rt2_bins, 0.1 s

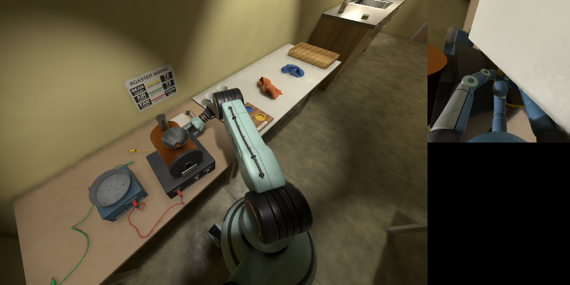R 561 -92 45, 15 87 -48, -7 -47 -88, 8, tips 0 -11 148, -1 6 144, 17 -8 99. Base. Camera 25 160 772, 42 -40 -82, -68 -73 0

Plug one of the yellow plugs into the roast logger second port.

0 128 128 128 128 128 128 243 128 128 128 130 127 129 129 126 126 128 128 128
